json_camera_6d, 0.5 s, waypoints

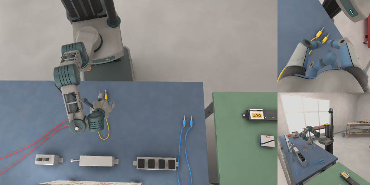R -193 56 1272, -1 -29 96, 99 -10 -2, 20, tips 0 -20 158, 27 0 158, 0 20 158, 24 0 99. Base. Camera 1292, -5 -30 -95
{"arm": {"position": [-0.193, 0.056, 1.272], "rotation": [-0.103, -0.950, -0.294, 0.995, -0.101, -0.022], "gripper": 0.020, "thumb": [0.000, -0.020, 0.158], "index": [0.027, 0.000, 0.158], "middle": [0.000, 0.020, 0.158], "ring": [0.024, 0.000, 0.099]}, "base": [0.000, 0.000, 0.000]}

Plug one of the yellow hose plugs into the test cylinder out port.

{"arm": {"position": [-0.193, 0.035, 1.337], "rotation": [-0.122, -0.910, -0.396, 0.992, -0.126, -0.014], "gripper": 0.020, "thumb": [0.000, -0.020, 0.158], "index": [0.027, 0.000, 0.158], "middle": [0.000, 0.020, 0.158], "ring": [0.024, 0.000, 0.099]}, "base": [0.000, 0.000, 0.001]}
